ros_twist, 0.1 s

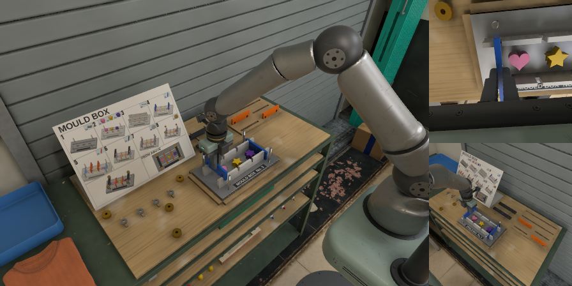R 533 242 105, 1 0 -100, 2 -100 0, 7. Camera -15 710 807, 59 -49 -64, -65 -76 0

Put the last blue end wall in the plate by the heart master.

twist: {linear: {x: 0.000, y: 0.001, z: -0.055}, angular: {x: 0.00, y: 0.00, z: 0.00}}
gripper: {position: 0.000}
